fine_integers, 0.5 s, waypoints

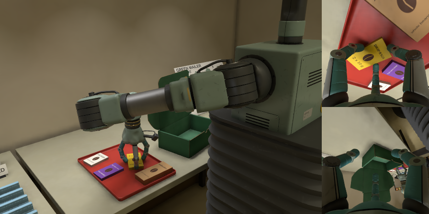R 337 -299 950, 29 38 -88, -28 91 30, 84, tips 0 -50 147, 43 25 146, -43 25 147. L 470 228 805, 1 -1 -100, -87 49 -1, 61, tips 0 39 147, 34 -18 146, -34 -18 147. Base. Camera -340 762 1367, 72 -60 -33, -65 -76 -3
33663,-29935,94995,-3158,27276,5061,8376,0,-4978,14657,4296,2497,14642,-4329,2536,14691,47025,22810,80484,-15899,27067,-123,6147,0,3926,14742,3414,-1817,14612,-3389,-1777,14672,0,0,0

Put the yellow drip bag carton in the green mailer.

33830,-29852,94954,-3126,27378,4860,8412,0,-4971,14649,4288,2515,14690,-4317,2539,14698,47040,22917,79677,-15931,27080,30,4591,0,3449,14541,2062,-1417,14325,-1967,-1225,14335,15,26,0
